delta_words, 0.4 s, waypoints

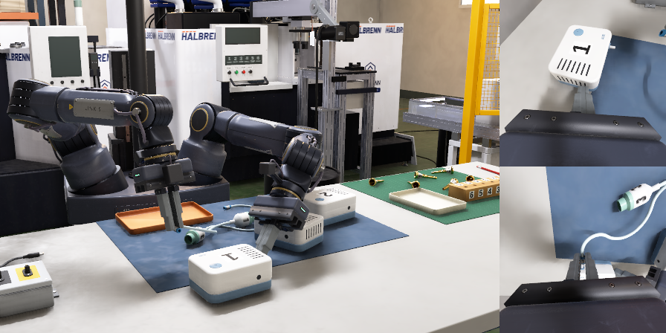R -150 378 1082, 20 95 -23, 76 0 65, 9. L 17 431 1050, -41 71 -58, -71 14 68, 0. Camera 466, 0 24 97, 100 0 0

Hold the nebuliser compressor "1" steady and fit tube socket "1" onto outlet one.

R left 2 near 1 tipaway 0 close 9 L left 42 down 5 away 1 tipaway 2 ccw 5 tipleft 9 open 1
